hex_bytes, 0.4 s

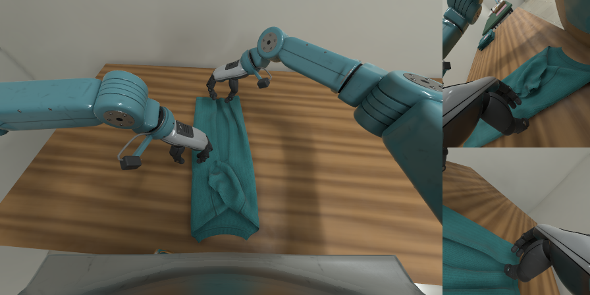R -1 394 446, -16 99 1, -96 -15 25, 28, tips 15 26 124, 21 68 125, 4 69 125. L -81 393 209, -16 99 -1, -96 -16 -23, 32, tips 15 -23 124, 21 -68 125, 4 -71 125. Base. Head 0 58. Camera 464, 0 85 53, 100 0 0

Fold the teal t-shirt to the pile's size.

8C37447AF8527EF964AA57FF7D580E80281980D80081980D7F68117C8858818645AA48008128068007E980A800800800800800800800800
